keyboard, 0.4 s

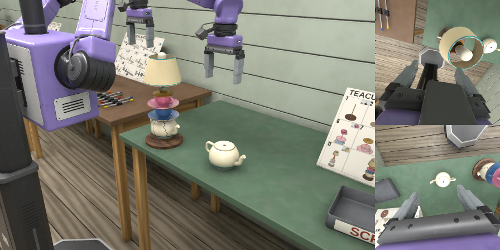R 107 246 940, 0 100 0, -74 0 67, 94. L -176 192 1228, 0 100 0, 74 0 -67, 94. Base. Camera 594, 0 40 92, 100 0 0

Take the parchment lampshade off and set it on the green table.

L> d1 B 0 0 5.1
